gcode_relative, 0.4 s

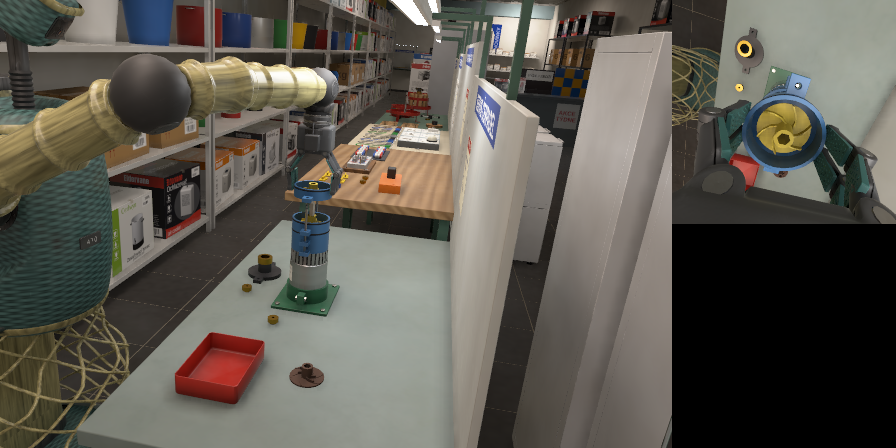R 616 277 1035, 0 0 -100, 99 14 0, 89. Base. Camera 1058 -873 1359, -30 90 -32, 94 33 7

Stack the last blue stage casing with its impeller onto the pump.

G91 G1 X-0.8 Y-0.4 Z-38.2 A0.0 B0.0 C0.0 S75.3
